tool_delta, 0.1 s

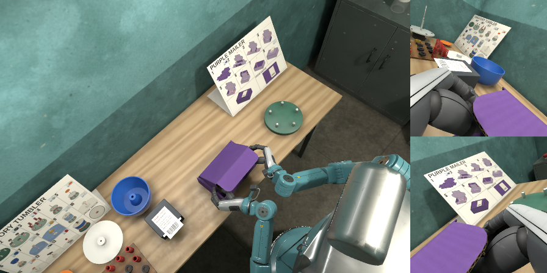R 56 1155 499, -83 43 36, 40 0 92, 14, tips 15 32 124, 20 62 126, 4 59 124. L -83 1152 341, -47 41 78, 86 0 51, 0, tips 16 -39 125, 22 -54 126, 4 -53 125. Base. Camera 2067, -10 89 45, 99 11 0

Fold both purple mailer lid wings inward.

R500500501500500500508t500498500i500505499m500507501 L499501502500499500501t500495499i499506498m500501499 B500500500
